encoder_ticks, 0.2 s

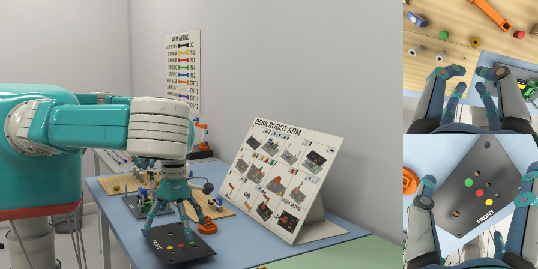R joints 69 83 -76 137 -97 75 71, 319 -301 57, 1 0 -100, -100 1 -1, 126, tips 0 -73 123, 95 0 110, 0 72 124, -96 0 109. L joints 71 54 -63 119 -96 92 48, 396 177 85, 1 -2 -100, 86 -50 2, 27, tips 0 20 123, 20 0 123, 0 -20 123, -20 0 123. Torso joints 378. Base. Camera 5 -1112 450, 42 89 -19, 90 -43 -1
2828,2993,1187,3612,945,2904,2857,126,0,-73,123,95,0,110,0,72,124,-96,0,109,2859,2657,1328,3397,957,3090,2593,27,0,20,123,20,0,123,0,-20,123,-20,0,123,378,0,0,2048

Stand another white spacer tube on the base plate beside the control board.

2828,2993,1187,3612,945,2904,2858,126,0,-73,123,97,0,108,0,73,123,-96,0,109,2837,2729,1341,3413,969,3088,2544,27,0,20,123,20,0,123,0,-20,123,-19,0,123,378,0,0,2048
